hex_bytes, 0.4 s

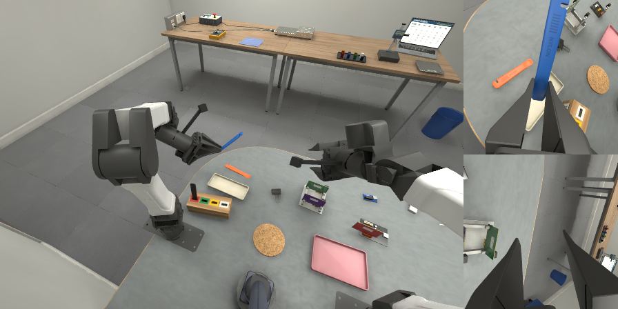R 241 448 379, -1 68 73, -12 -73 67, 52. L -46 484 460, 80 60 -6, 13 -27 -96, 17. Camera 643, 0 75 66, 100 0 0

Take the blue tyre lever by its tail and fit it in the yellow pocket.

A8998E8396808E84E05F98018157E980181E7E0D65
